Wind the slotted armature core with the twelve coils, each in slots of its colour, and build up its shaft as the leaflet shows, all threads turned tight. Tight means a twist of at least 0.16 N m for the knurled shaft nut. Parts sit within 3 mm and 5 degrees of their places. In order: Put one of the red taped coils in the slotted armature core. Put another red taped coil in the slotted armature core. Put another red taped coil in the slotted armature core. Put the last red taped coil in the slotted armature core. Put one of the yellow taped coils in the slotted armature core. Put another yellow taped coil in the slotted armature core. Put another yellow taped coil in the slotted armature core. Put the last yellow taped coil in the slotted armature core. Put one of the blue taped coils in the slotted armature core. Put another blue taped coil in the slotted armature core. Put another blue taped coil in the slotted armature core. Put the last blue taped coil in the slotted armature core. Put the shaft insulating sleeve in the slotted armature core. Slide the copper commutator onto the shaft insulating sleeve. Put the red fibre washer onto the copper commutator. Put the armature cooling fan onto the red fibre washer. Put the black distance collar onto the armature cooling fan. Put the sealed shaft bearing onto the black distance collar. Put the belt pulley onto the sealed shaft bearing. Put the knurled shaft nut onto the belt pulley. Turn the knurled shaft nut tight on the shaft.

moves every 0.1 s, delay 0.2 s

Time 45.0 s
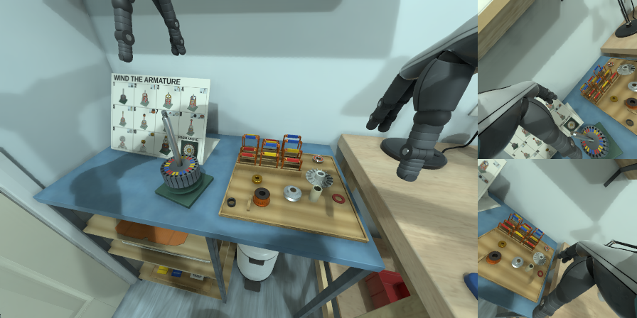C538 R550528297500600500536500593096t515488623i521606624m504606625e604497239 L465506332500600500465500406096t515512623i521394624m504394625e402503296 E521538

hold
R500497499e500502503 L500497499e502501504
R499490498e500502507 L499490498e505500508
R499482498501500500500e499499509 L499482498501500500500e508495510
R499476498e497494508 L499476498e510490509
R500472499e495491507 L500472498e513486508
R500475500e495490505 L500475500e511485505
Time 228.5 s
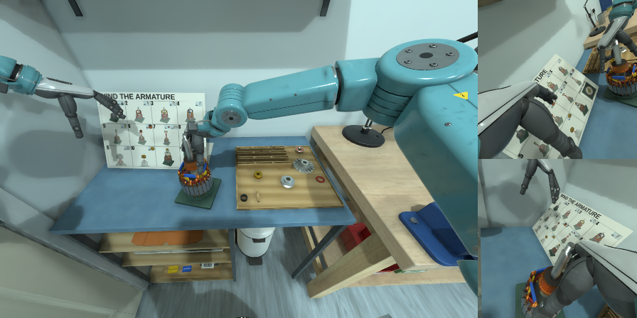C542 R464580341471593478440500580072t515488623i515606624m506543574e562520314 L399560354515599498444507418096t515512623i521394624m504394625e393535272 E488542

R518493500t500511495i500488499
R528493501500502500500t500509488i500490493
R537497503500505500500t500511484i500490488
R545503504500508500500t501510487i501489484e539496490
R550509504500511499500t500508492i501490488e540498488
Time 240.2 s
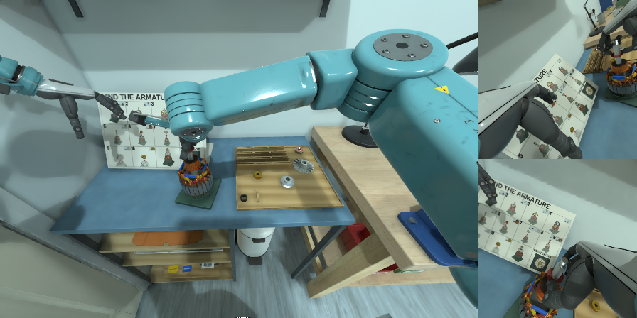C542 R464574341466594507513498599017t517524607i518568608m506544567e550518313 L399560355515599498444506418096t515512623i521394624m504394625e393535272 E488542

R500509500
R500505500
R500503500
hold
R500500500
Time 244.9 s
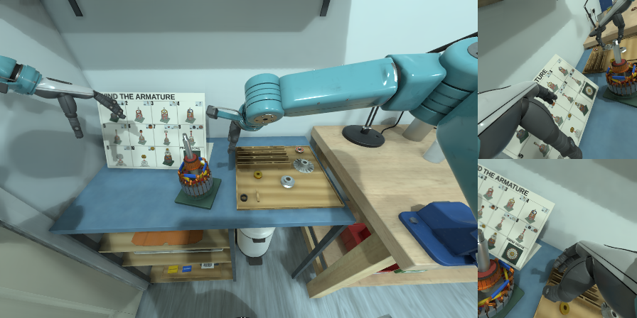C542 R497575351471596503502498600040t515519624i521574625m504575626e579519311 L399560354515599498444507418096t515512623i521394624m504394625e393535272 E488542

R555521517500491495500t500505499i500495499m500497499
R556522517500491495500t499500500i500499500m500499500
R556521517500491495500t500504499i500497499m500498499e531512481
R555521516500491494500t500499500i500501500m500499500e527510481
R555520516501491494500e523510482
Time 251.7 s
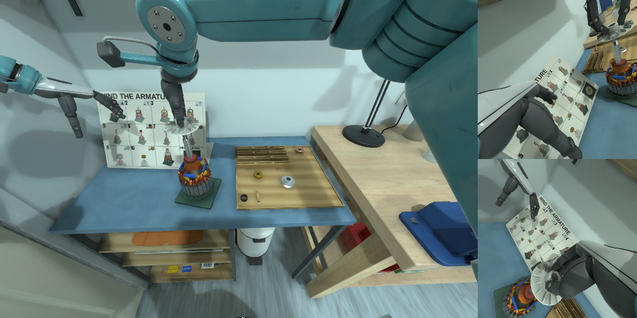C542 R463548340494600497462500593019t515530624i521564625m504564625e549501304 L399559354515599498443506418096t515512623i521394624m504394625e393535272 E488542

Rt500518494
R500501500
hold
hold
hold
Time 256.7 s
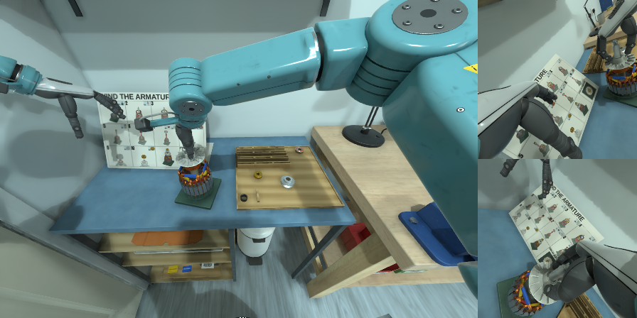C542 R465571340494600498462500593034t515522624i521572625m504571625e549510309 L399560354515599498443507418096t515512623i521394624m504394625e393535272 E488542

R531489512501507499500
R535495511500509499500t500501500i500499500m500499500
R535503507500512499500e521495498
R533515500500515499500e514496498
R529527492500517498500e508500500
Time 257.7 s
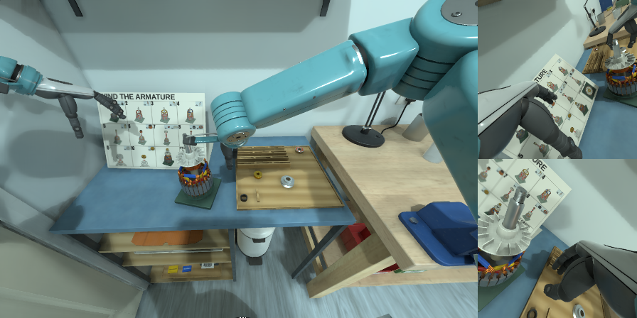C542 R495585340497600501509500600032t515523624i521571625m504570625e562508309 L399560354515599498443506418096t515512623i521394624m504394625e393535272 E488542

R517541485500516498500
R511531490500511499500
R506520494500506500500
R503511498e502513504
R501505499e503511503
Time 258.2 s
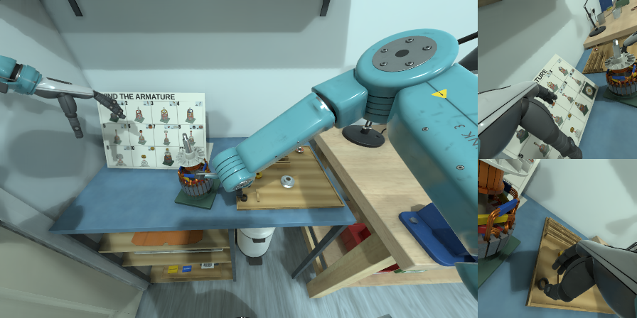C542 R504606332500600500537500593032t515523624i521571625m504570625e556518313 L399560354515599498444506418096t515512623i521394624m504394625e393535272 E488542

R500502500e503507502
hold
hold
hold
hold
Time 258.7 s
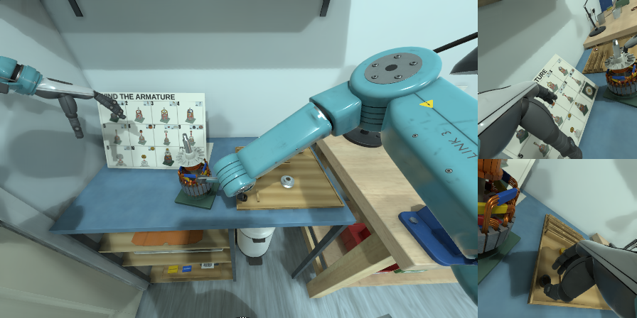C542 R504608331500600500538500592032t515523624i521571625m504570625e557523315 L399560354515599498443506418096t515512623i521394624m504394625e393535272 E488542

R500503500
R500507501
R499512501499501500500
R499515500t500502500i500498500m500497500
R499513500t500505500i500495500m500495500
R500509501m500495500
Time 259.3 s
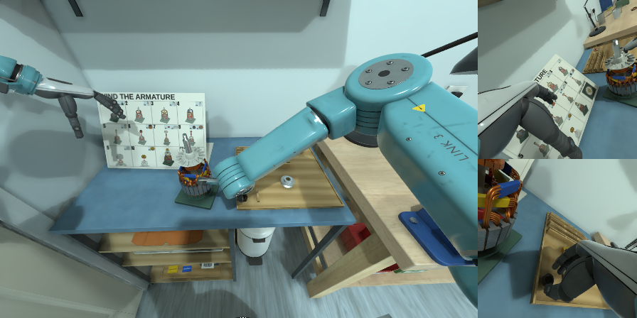C542 R504612331500600500539501592032t515523624i521571625m504570625e556525315 L399560354515599498444507418096t515512623i521394624m504394625e393535272 E488542

R500505500t500504500i500495500m500495500
R500502500t500504500i500495500m500495500
Rt500504500i500495500m500495500
Rt500499500i500497500m500499500
Rt501507498i500496499m501498499
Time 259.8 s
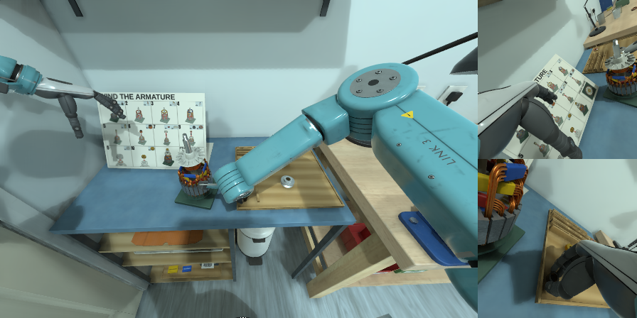C542 R504615332500600500539500592020t515528624i521564626m504563626e555528316 L399560354515599498444507418096t515512623i521394624m504394625e393535272 E488542

Rt501515496i500492497m501496498
R500499500t502521493i499489496m501494497
R500495500t502519494m500494497
R500487500t502519494i499488496m500492497
R500480500
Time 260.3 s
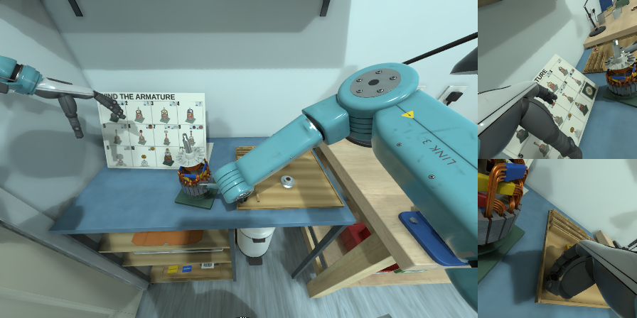C542 R504615331500600500539501592017t515530624i521562625m504562625e555528316 L399560354515599498444507418096t515512623i521394624m504394625e393535272 E488542

R500475500500500499500e504482496
R500473500e503480495
R500477500
R500485500
R500492500
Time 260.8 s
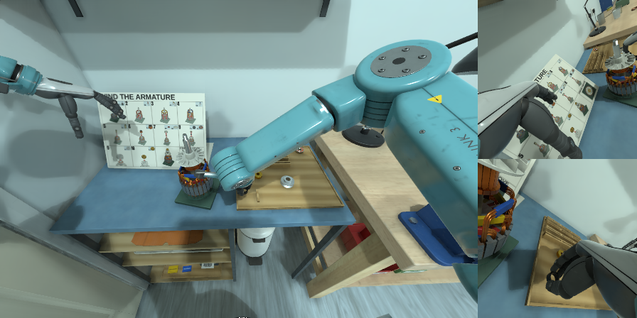C542 R504604332500600500539500592017t515530624i521562625m504562625e557521314 L399560355515599498444507418096t515512623i521394624m504394625e393535272 E488542

hold
hold
hold
R499496501
R496490501500499500500
R490479502500498500500
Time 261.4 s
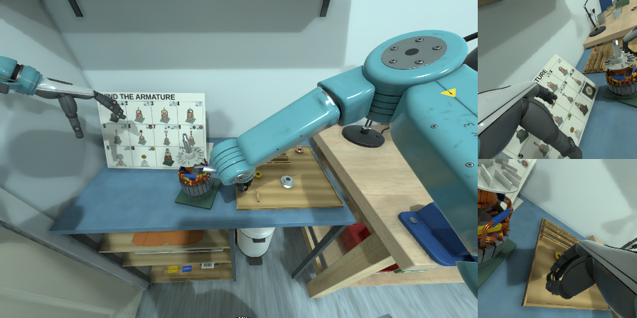C542 R504601332501600500539500592017t515530624i521562625m504562625e558518313 L399560355515599498443506418096t515512623i521394624m504394625e393535272 E488542

R484470503500497500500
R476462505500495500500
R469456507500494500500e484479490
R465452508501494500500
R463451508501493500500
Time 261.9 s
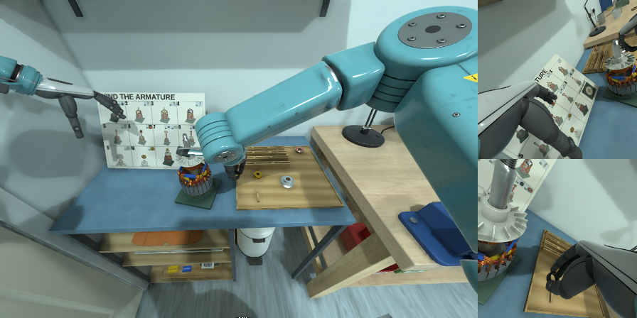C542 R496586333501600500533500594017t515530624i521562625m504562625e556513311 L399560355515599498444506418096t515512623i521394624m504394625e393535272 E488542

R463452508500493500500
R463452508500493500500
R464453508501493500500e472487486
R465456507501493500500e472492487
R470467506501494500500e475503493
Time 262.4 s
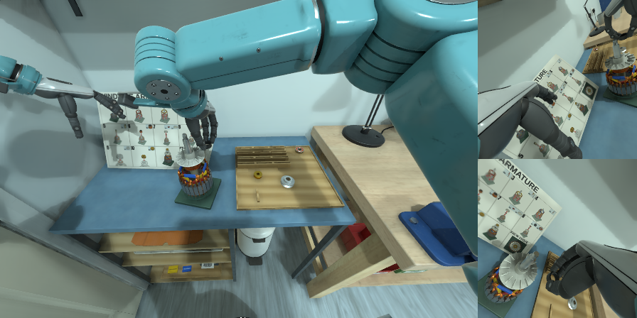C542 R476560337501600500522500598017t515530624i521562625m504562625e544504305 L399560354515599498443506418096t515512623i521394624m504394625e393535272 E488542

R477482505501496500500e479510498
R485498504501497500500t503519494e487512502
R492508502e494511504
R497511501e498512506
R499510501e499509505
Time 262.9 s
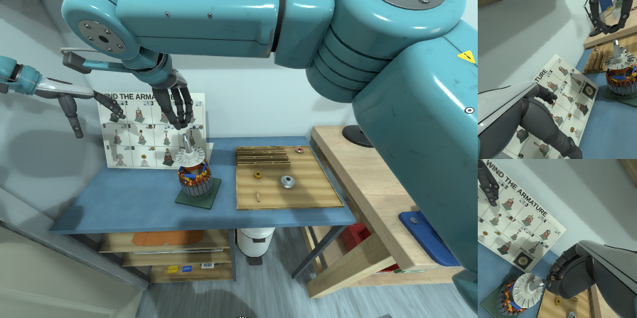C542 R464549340502600501513499599017t515530624i521562625m504562625e532506302 L399560354515599498444507418096t515512623i521394624m504394625e393535272 E488542

R500506501e501507504
R500503500e502506503
Re501504502
hold
hold
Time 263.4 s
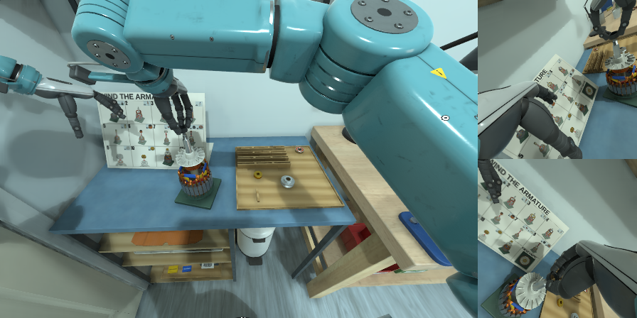C542 R463553340501600502513498599017t515530624i521562625m504562625e532510304 L399560354515599498443507418096t515512623i521394624m504394625e393535272 E488542

hold
R501501500
R501503500
R501507500
R501510500
R501511500
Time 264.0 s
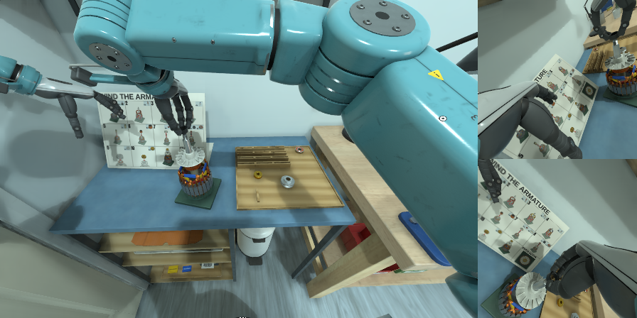C542 R463553340501600502513498599017t515530624i521562625m504562625e532511305 L399560354515599498444507418096t515512623i521394624m504394625e393535272 E488542

R500511500
R500510500
R500509500
R500508500
R500508500
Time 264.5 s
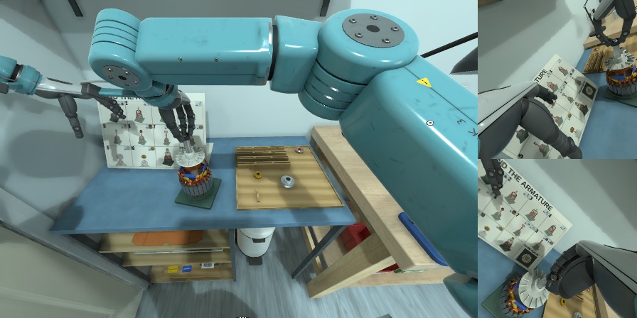C542 R464559340501600502513498599017t515530624i521562625m504562625e533513306 L399560354515599498443507418096t515512623i521394624m504394625e393535272 E488542

R500506500
R500504500
Re501505502
hold
hold
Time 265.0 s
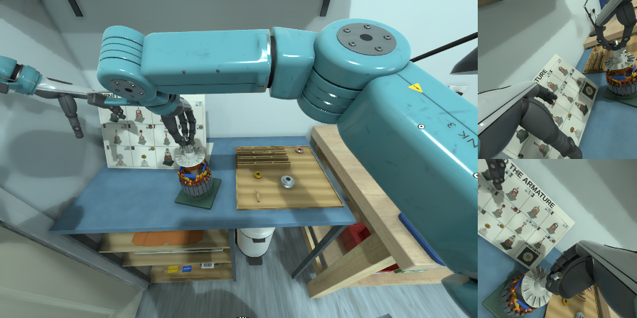C542 R464562340501600502513498599017t515530624i521562625m504562625e533515307 L399560354515599498443507418096t515512623i521394624m504394625e393535272 E488542

hold
R500502500
R500506500
R500510500
R500513500
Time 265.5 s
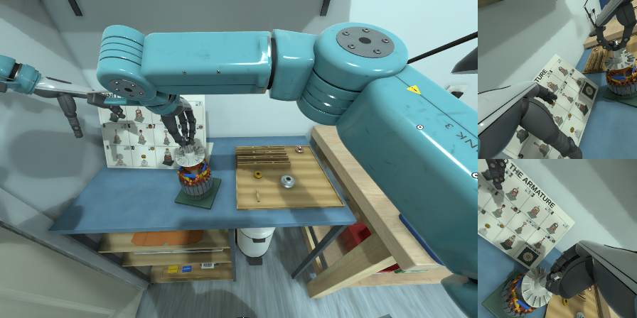C542 R464562340501600502513498599017t515530624i521562625m504562625e533516307 L399559354515599498443507418096t515512623i521394624m504394625e393535272 E488542

R500513500
R500511500
R500507500e501509503
R500504500e501510503
Re500507502
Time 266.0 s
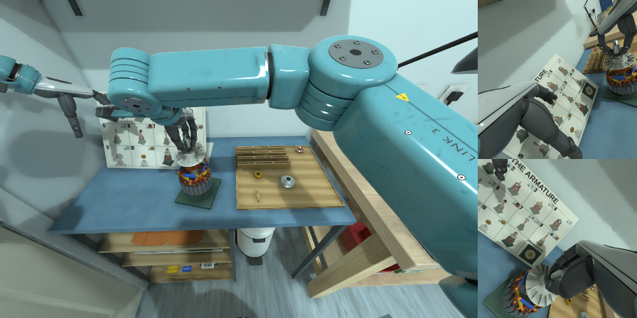C542 R464568340501600502513498599017t515530624i521562625m504562625e533519308 L399559354515599498444507418096t515512623i521394624m504394625e393535272 E488542

hold
R500501500
hold
Rt502514496i499491497m500495498
Rt501505499i500497499m500498499
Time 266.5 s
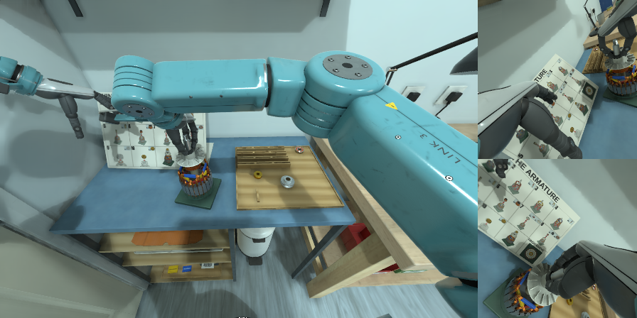C542 R464570340501600502513498599017t515530624i521562625m504562625e533523309 L399560355515599498444506418096t515512623i521394624m504394625e393535272 E488542

Rt500499500i500501500m500501500
Rt500499500i500501500
Rt500498500i500502500m500502500
Rt500498500i500502500m500502500
Rt500495500i500506500m500507500
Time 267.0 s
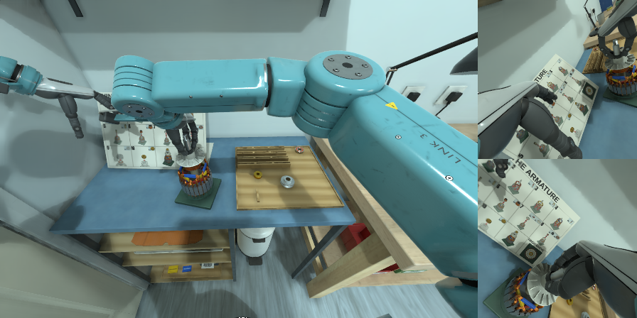C542 R464570340501600502513498599020t515528624i521564625m504563625e533523310 L399560355515599498443507418096t515512623i521394624m504394625e393535272 E488542

Rt500495500
Rt500497500
hold
hold
R500499500
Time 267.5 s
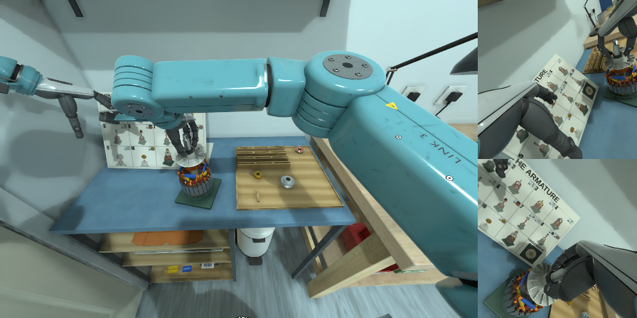C542 R464570340501600502513498599032t515523624i521570625m504570625e533523310 L399560355515599498444507418096t515512623i521394624m504394625e393535272 E488542

R501497500
R503494500
R506492500
R514490501
R522490503500501500500t500497500i500503500m500503500
R532494507500504501500t500493500i500508500m500507500
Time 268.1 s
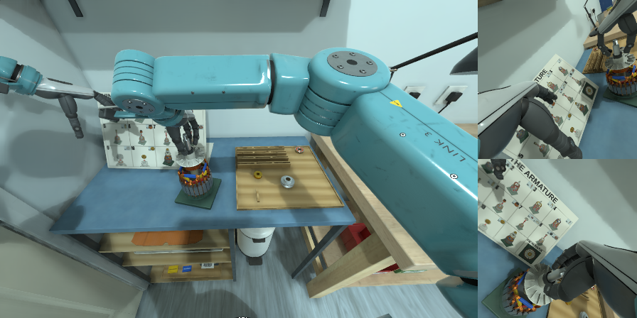C542 R465568340501600502513498599032t515523624i521570625m504570625e534521310 L399560355515599498444507418096t515512623i521394624m504394625e393535272 E488542

R539500511500506501500
R545508518499509500500e537502507
R548515523499512500500e536506506
R550519527500515501500e535509505
R551521529500516501500
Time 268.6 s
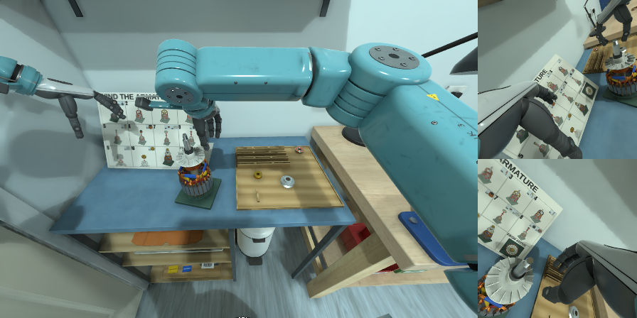C542 R482566345500600502521498598045t515517624i522577625m504577626e550521314 L399560355515599498444507418096t515512623i521394624m504394625e393535272 E488542

R551522530500516501500
R551523530500516501500
R550523530501516501500e525513500
R550522530501516500500e523510498
R550522530501516500500e520512498
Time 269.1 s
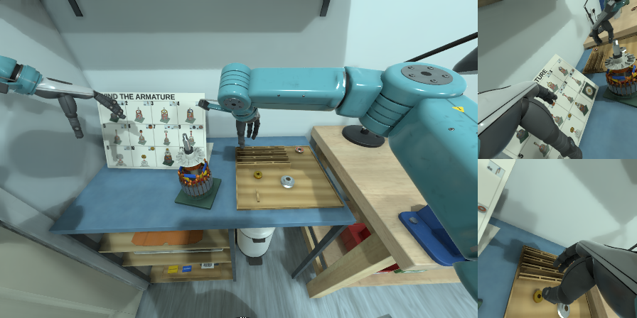C542 R509577361498600501548500588046t515517624i522578625m504577626e568527315 L399560354515599498444507418096t515512623i521394624m504394625e393535272 E488542

R551522530501516501500e519515498
R551523530501516501500e515514498
R551522530501516501500e510513499
R550522530501516501500e505513500
R550523530501516501500e500513501
